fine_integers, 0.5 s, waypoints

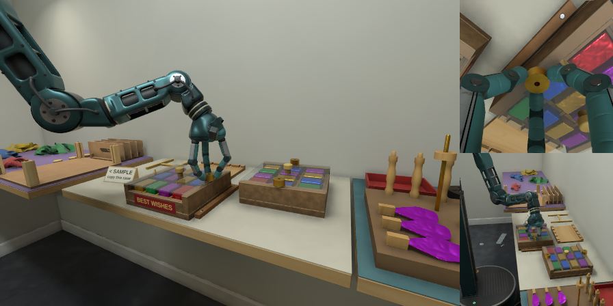R 371 -351 87, 1 0 -100, -19 98 0, 27, tips 0 -21 153, 20 11 153, -19 11 153. Base. Camera -111 -645 261, 88 42 -21, 42 -91 -4
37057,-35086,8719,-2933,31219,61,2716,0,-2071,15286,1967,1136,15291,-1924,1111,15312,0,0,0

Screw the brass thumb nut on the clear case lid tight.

37074,-35112,8609,13937,28121,52,942,0,-1425,14920,1081,607,14835,-1005,563,14821,-8,0,-1
